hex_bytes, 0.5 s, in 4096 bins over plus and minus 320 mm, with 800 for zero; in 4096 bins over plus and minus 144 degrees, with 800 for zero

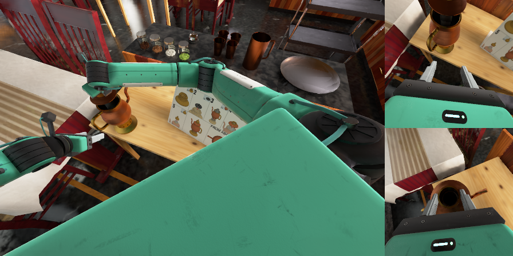R -413 473 462, -54 74 40, 59 -1 81, 55. L -399 512 254, 6 77 64, 100 0 -8, 63. Base. Camera 770, 0 87 49, 100 0 0

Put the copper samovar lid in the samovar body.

7568008B18008008009678008008008008008006E5800800800
